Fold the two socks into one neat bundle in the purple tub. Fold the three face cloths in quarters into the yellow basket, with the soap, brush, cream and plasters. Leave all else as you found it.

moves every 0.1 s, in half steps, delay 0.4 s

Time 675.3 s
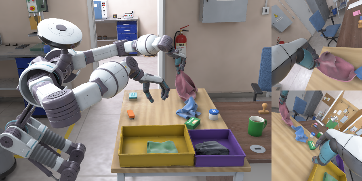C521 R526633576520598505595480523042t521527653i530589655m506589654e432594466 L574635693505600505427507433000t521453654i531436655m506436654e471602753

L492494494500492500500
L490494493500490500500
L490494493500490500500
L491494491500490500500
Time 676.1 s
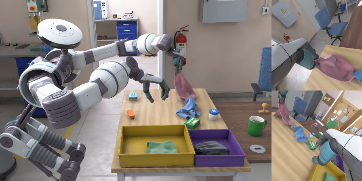C521 R526633576520598505595479523042t521527653i530589655m506589654e432594466 L570632691505600506436508423000t520453654i531436655m506436654e473601750

L490496493500490500500e505484491
L490496493500490500500e505486491
L491496491500492500500e505486491
L491496491500492500500e505486491
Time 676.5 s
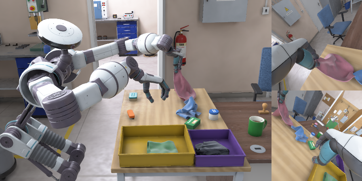C521 R526633576520598505595479523042t521527653i530589655m506589654e432593466 L568631689504600507441508419000t520453654i531436655m506436654e474597748

L490498493500490500500e501482494
L492498494500490500500
Re499494502 L492496494500490500500e503482490
L490504493501492503500e505486489
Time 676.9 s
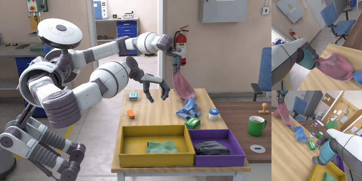C521 R526633576520598505595479523042t521527653i530589655m506589654e432594466 L566631688504600507446508416000t520453654i531436655m506436654e475595747

L491498491502492501500e504484493
L493494492500492500500e503484490
hold
hold
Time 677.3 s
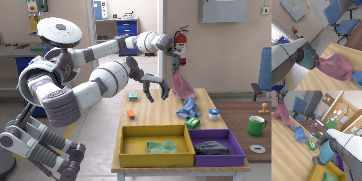C521 R525633576520598505595480523042t521527653i530589655m506589654e432593466 L564631686503600507452508412000t520453654i531436655m506436654e475592745

hold
hold
hold
hold
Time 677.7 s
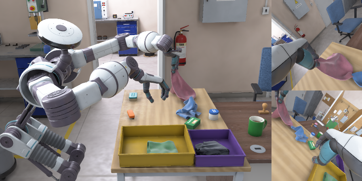C521 R525633576520598505595479523042t521527653i530589655m506589654e432592466 L563630685503600508455508411000t520453654i531436655m506436654e476589744

hold
hold
hold
hold
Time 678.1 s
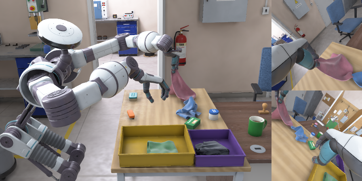C521 R526633576520598505595479523042t521527653i530589655m506589654e432592466 L563630685503600508455508411000t520453654i531436655m506436654e476590744

hold
hold
hold
hold
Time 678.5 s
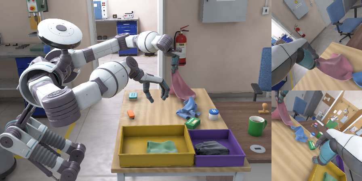C521 R526633576520598505595479523042t521527653i530589655m506589654e432592466 L563630685503600508455508411000t520453654i531436655m506436654e476590744

hold
hold
hold
hold
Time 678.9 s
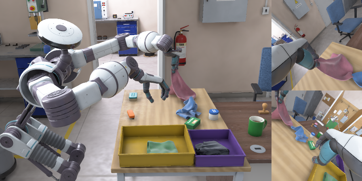C521 R526633576520598505595479523042t521527653i530589655m506589654e432592466 L563630685503600508455508411000t520453654i531436655m506436654e476590744

hold
hold
hold
hold
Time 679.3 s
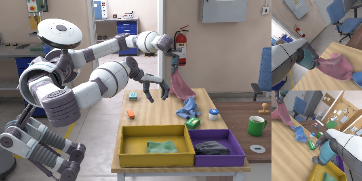C521 R526633576520598505595479523042t521527653i530589655m506589654e432592466 L563630685503600508455508411000t520453654i531436655m506436654e476590744

hold
hold
hold
hold
hold
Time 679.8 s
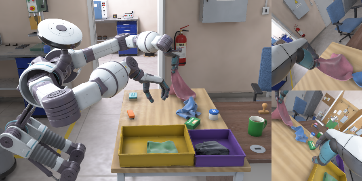C521 R526633576520598505595479523042t521527653i530589655m506589654e432592466 L563630685503600508455508411000t520453654i531436655m506436654e476590744

hold
hold
hold
hold
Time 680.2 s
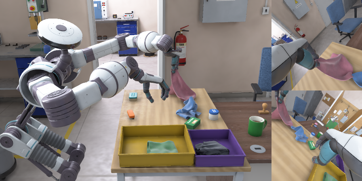C521 R526633576520598505595479523042t521527653i530589655m506589654e432592466 L563630685503600508455508411000t520453654i531436655m506436654e476590744

hold
hold
hold
hold
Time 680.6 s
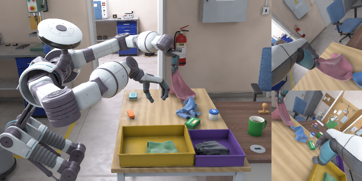C521 R526633576520598505595479523042t521527653i530589655m506589654e432592466 L563630685503600508455508411000t520453654i531436655m506436654e476590744

hold
hold
hold
hold
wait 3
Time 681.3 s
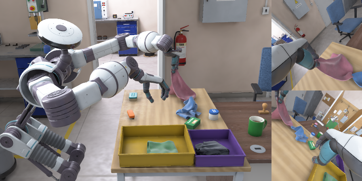C521 R526633576520598505595479523042t521527653i530589655m506589654e432592466 L563630685503600508455508411000t520453654i531436655m506436655e476590744

hold
hold
hold
hold
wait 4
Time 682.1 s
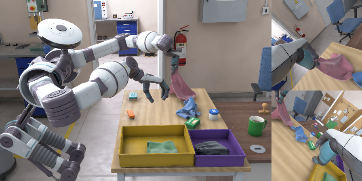C521 R526633576520598505595479523042t521527653i530589655m506589654e432592466 L563630685503600508455508411000t520453654i531436655m506436654e476590744

hold
hold
hold
hold
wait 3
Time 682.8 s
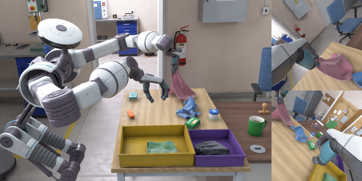C521 R526633576520598505595479523042t521527653i530589655m506589654e432592466 L563630685503600508455508411000t520453654i531436655m506436655e476590744

hold
hold
hold
L496502498
L493504496500498500500e496494503
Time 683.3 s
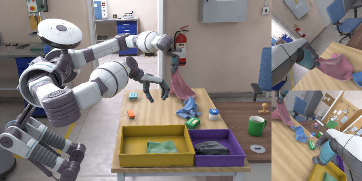C521 R526633576520598505595479523042t521527653i530589655m506589654e432592466 L563630685503600508455508411000t520453654i531436655m506436655e476590744

L489506495e498490499
L490504493500498500500e498490499
L490506493500498500500e498492499
L492504494500496500500e498490499
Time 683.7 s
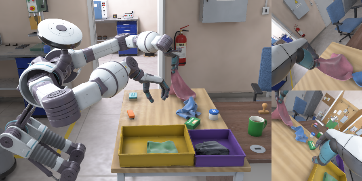C521 R526633576520598505595479523042t521527653i530589655m506589654e432592466 L563631685503600507456508411000t520453654i531436655m506436655e475589744

L491506495e498490499
L490504493e499488497
L489506495500498500500e498492499
L492504494498496499500e498492499
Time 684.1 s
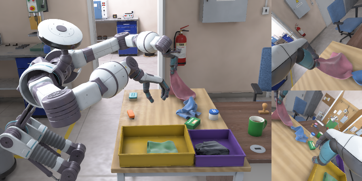C521 R526633576520598505595479523042t521527653i530589655m506589654e432593466 L560632684503600508458508410000t520453654i531436655m506436655e475587744

L492506494e502496496
L492504494499498502500e502496496
L489504495499498502500e502496496
L489506495500496500500e498492499
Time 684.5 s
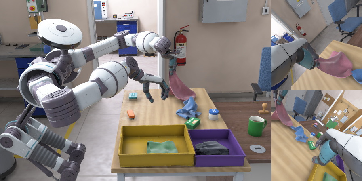C521 R525633576520598505595480523042t521527653i530589655m506589654e432593466 L559633683503600507459508409000t520453654i531436655m506436655e475586744

L492504494e499490497
L492506494500498500500e498492499
L492504494499498502500e502496496
Re500506500 L489506495499496502500e500496500
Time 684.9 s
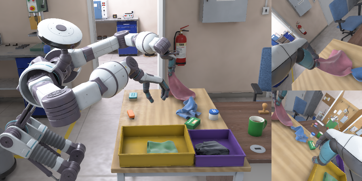C521 R526633576520598505595479523042t521527653i530589655m506589654e432592466 L557634681503600507461508408000t520453654i531436655m506436655e475584743

L491506495e498492499
L491508495500498500500
L492502494500498500500
L490504493500496500500e503496495
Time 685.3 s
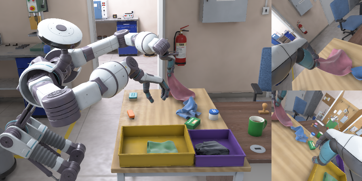C521 R526632576520598505595479523042t521527653i530589655m506589654e432592466 L555635680503600507463507408000t520453654i531436655m506436655e475583743

L492506494e500490496
L491506495500498500500e498492499
L491506495500498500500e499492497
L491506495e498492499
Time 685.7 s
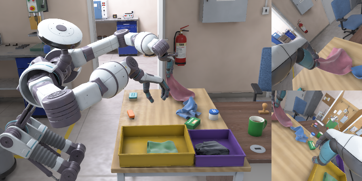C521 R526633576520598505595479523042t521527653i530589655m506589654e432593466 L553636679502600507465507407000t520453654i531436655m506436655e475582742

L490506493499498502500e500492496
L490506493499496502500e502498496
L492506494500496500500e502498496
L491506495e498492499
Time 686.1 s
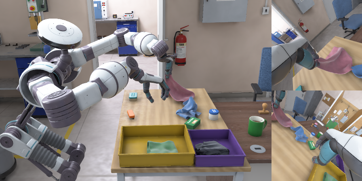C521 R526633576520598505595479523042t521527653i530589655m506589654e432593466 L551637678503600507466507406000t520453654i531436655m506436655e475581742

L491506495500498500500e498492499
L491504495500496500500e498492499
L491506495e498492499
L492506494e498492499
